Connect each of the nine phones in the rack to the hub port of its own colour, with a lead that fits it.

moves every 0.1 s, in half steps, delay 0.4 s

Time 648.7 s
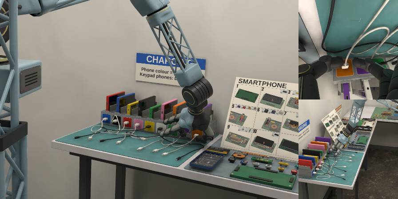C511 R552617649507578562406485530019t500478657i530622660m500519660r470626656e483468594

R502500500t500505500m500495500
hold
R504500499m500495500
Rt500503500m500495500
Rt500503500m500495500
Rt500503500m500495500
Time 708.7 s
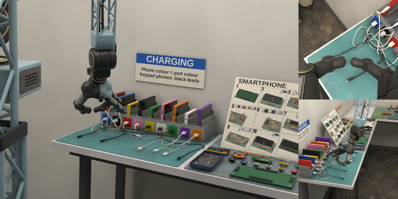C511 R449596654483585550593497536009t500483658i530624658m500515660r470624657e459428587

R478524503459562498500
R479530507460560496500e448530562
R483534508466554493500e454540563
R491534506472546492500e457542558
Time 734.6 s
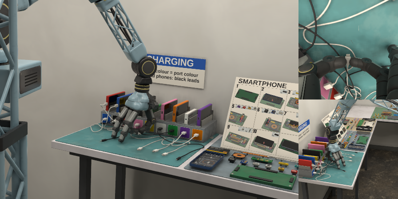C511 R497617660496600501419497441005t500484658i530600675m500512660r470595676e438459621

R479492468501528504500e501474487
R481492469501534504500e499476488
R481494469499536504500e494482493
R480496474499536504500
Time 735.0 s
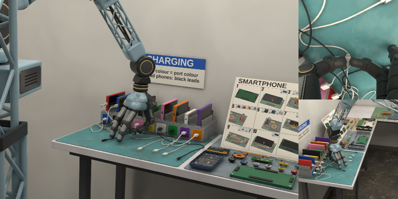C511 R494616656496600501416497446005t500484658i530600675m500512660r470595676e436455619

R482498475499538504500
R484498473499538504500
R482498475499538504500
R481500475499538504500
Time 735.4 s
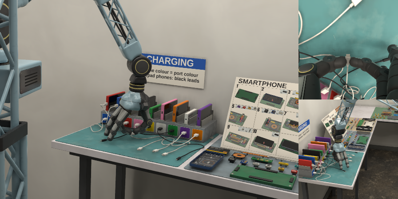C511 R490615650494600503406495465005t500484658i530600675m500512660r470595676e436451618

R483504477499538506500
R483506477499538506500
R483510477499538506500e505496495
R481514477497534505500e507500496
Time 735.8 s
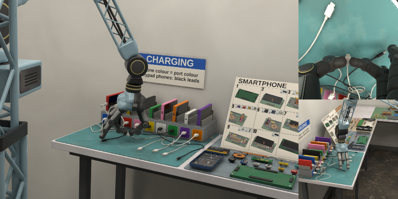C511 R486614644492600505400492497005t500484658i530600675m500512660r470595676e434448617

R486518482499524504500e508506500
R491520488500512502500e509510502
R496520493e509510502
R499514496e509510502
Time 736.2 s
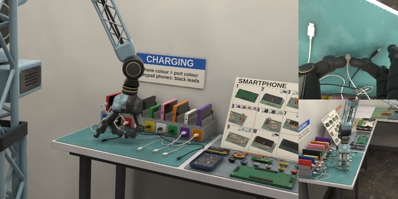C511 R482616640490599507403488523005t500484658i530600675m500512660r470595676e434448616

R498508498e506504501
hold
hold
hold
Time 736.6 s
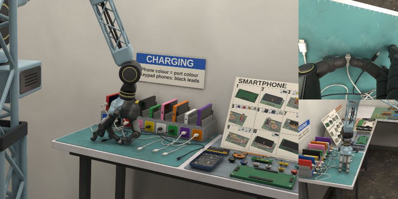C511 R480620637489599508407487534005t500484658i530600675m500512660r470595676e437450617

Rt500507496m500488494
Rt500503499m500496498
Rt500499500m500501500
hold
Rt500498500m500501500
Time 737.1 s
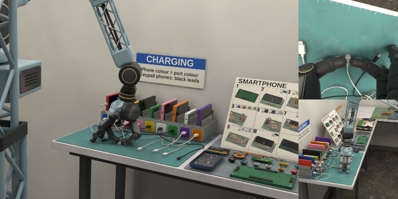C511 R480621637489599508407487534005t500484658i530600675m500512660r470595676e437450617

Rm500501500
Rt500496500i500502499m500504500r500502499
Rt500494500m500504500
hold
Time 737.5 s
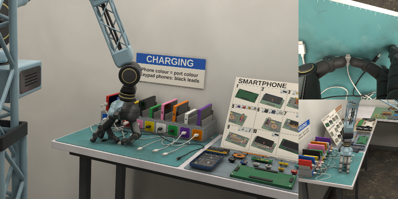C511 R480621637489599508407487533006t500484658i530600675m500513661r470595676e437450617

Rt500495501m500502500
hold
hold
hold
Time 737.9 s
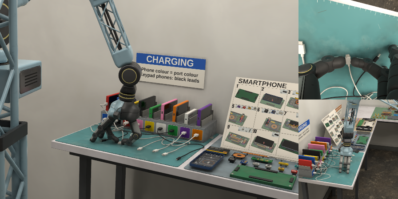C511 R480621637489599508407487533012t500481658i530601674m500516661r470596675e437450617

hold
R502500500t500499501
R502492500
R500482500
R498466500t500502500i500508495r500510495
R498456500i500513492r500515492
R500452500t500503499i500517488r500521488
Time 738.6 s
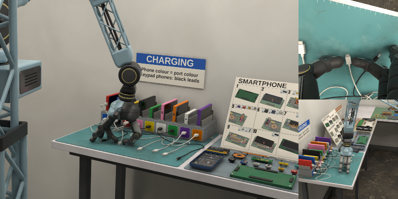C511 R480621637489599508407487534018t500477658i530601674m500518661r470596675e437450616

R502456502i500514489r500517488
R500474500i500509492r500512491
Ri500509492r500505495
Ri500507494m500500499r500503497
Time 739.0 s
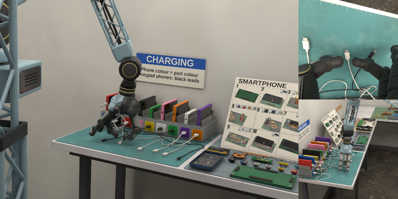C511 R480613636489599508407487534016t500478658i530611668m500518661r470607669e433443614

Ri500507494r500505496
R500500500500502500500i500503497r500503497
R500498500504508499500i500504496
R500494500509518496500i500503497r500505496
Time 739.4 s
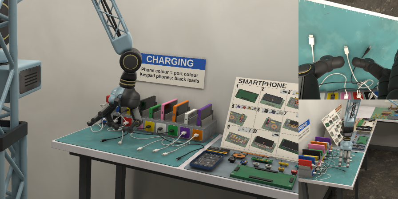C511 R480608637489599508407487534015t500480658i530619662m500518661r470619662e431441613

R500486498516528497500r500508492
R499478496520538496500
R499472496520540498500i500505496r500505496e545452443
R499470496518538500500r500503497e540456447
